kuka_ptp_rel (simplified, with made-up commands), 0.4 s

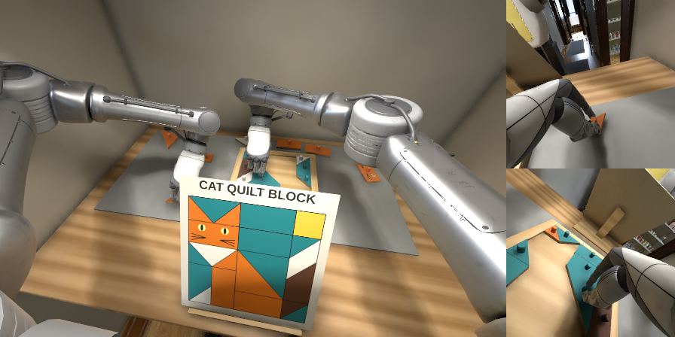R joints 89 10 -79 52 124 -102 -119, 606 62 50, 0 1 -100, -100 1 0, 3, tips 16 37 134, 17 63 136, 7 49 68, -11 47 60. L joints 82 59 -91 110 120 -98 -99, 475 299 46, -6 37 -93, 99 17 0, 1, tips 16 -37 134, 17 -61 135, 7 -47 75, -11 -44 67. Torso joints 639. Base. Camera 137 15 543, 69 11 -71, 16 -99 0

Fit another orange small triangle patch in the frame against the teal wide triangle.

R: PTP_REL {A1 0.93, A2 0.82, A3 0.57, A4 0.24, A5 0.87, A6 -0.71, A7 0.94}
R: GRIP(10.7)
R: SET_thumb({thumb_x -1.3, thumb_y -5.3, thumb_z 0.3})
R: SET_index({index_x -1.0, index_y 6.3, index_z 0.1})
R: SET_middle({middle_x 0.1, middle_y -0.6, middle_z 4.3})
R: SET_ring({ring_x 0.0, ring_y -2.6, ring_z 6.0})
L: PTP_REL {A1 3.97, A2 0.67, A3 1.16, A4 0.35, A5 4.51, A6 -1.98, A7 1.78}
L: GRIP(0.2)
L: SET_thumb({thumb_x -0.5, thumb_y 1.9, thumb_z 0.5})
L: SET_index({index_x -0.5, index_y -2.1, index_z 0.5})
L: SET_middle({middle_x 0.0, middle_y -0.1, middle_z -1.8})
L: SET_ring({ring_x 0.0, ring_y -0.5, ring_z -1.4})
